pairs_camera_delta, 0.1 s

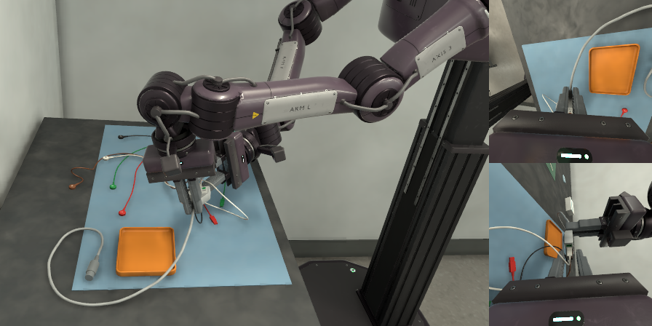R -88 40 860, -62 51 -59, -14 -82 -56, 23. L -90 75 802, 15 82 55, -99 12 9, 7. Camera 566, 13 -86 -49

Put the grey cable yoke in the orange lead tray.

R: position x=-1 y=+0 z=+1 rotation rx=+0.1 ry=-0.1 rz=-0.1 | L: position x=-1 y=+0 z=-1 rotation rx=-0.1 ry=+0.0 rz=-0.1 grip=-7
